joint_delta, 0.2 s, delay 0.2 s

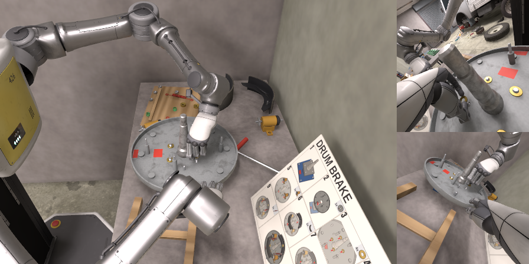R joints 41 45 -28 102 84 -80 -34, 633 -201 80, 1 2 -100, 18 98 2, 39, tips 31 105 101, 29 155 105, 5 165 112, -19 156 105. L joints 89 41 -90 86 133 -56 -68, 620 28 107, 0 0 -100, 42 91 0, 6, tips 17 -36 122, 19 -69 124, 7 -48 70, -11 -46 62. Torso joints 670. Base. Camera 588 -667 804, 4 76 -65, 100 -5 0

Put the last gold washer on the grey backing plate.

R503500498500499496503501t500500500i500500500m500501496r500500501 L489490485489500515483494t500496498i500505498m500501500r500500501 T498 B500500500
